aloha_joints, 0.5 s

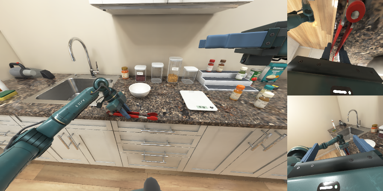R joints 58 45 -6 123 -72 66 5, 377 -125 1277, 31 95 -7, 94 -31 -10, 110. L joints 54 34 -42 94 -94 92 -47, 490 112 925, -2 -55 -83, 100 -5 1, 26. Torso joints 348. Camera 117 6 1296, 83 5 -55, 7 -100 0
[0.951, 0.597, -0.731, 1.632, -1.640, 1.610, -0.817, 0.23, 1.019, 0.777, -0.106, 2.144, -1.265, 1.149, 0.088, 1.00, 0.348]

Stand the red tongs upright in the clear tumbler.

[1.100, 0.579, -0.743, 1.610, -1.620, 1.725, -0.827, 0.06, 1.020, 0.777, -0.106, 2.143, -1.265, 1.149, 0.088, 1.00, 0.348]
